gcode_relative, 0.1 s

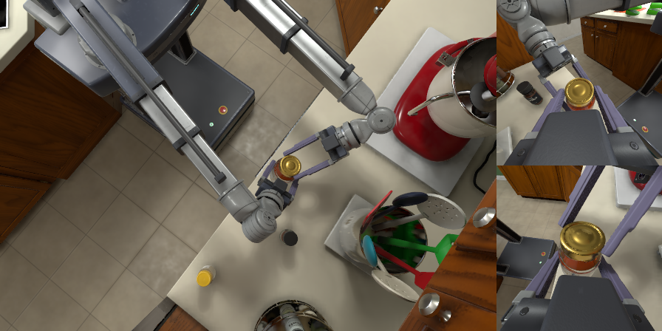R 653 -154 987, -11 68 -72, 99 8 -7, 69. L 660 -135 1049, -42 -78 -47, -86 50 -7, 58. Camera 650 -319 1887, -10 13 -99, 80 60 0

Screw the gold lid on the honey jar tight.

T1 G91 G1 X-0.2 Y0.0 Z0.0 A-0.1 B-0.1 C-1.0 S59.1
T2 G91 G1 X0.2 Y0.2 Z0.2 A-0.1 B0.2 C1.0 S80.0
